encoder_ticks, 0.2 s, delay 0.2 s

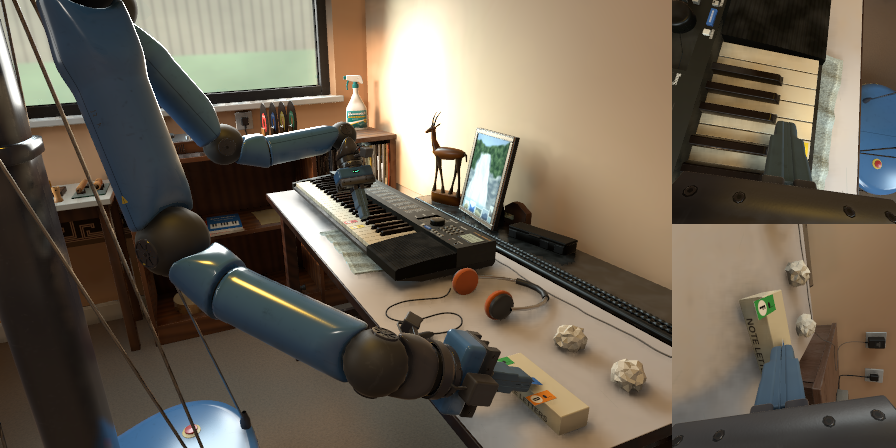R joints 49 9 69 70 -47 4, 544 -513 46, 92 -1 -39, 39 0 92, 0. L joints 4 27 67 35 -96 89, 595 125 87, 0 -57 -82, -100 0 0, 0. Torso joints 648. Base. Camera 160 -921 462, 30 89 -33, 94 -34 -5
2603,2145,2831,2848,1515,2093,0,2096,2352,2813,2448,961,3055,0,648,0,0,2048

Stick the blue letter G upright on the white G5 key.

2612,2127,2888,2816,1493,2139,0,2096,2352,2813,2448,961,3055,0,648,0,0,2048
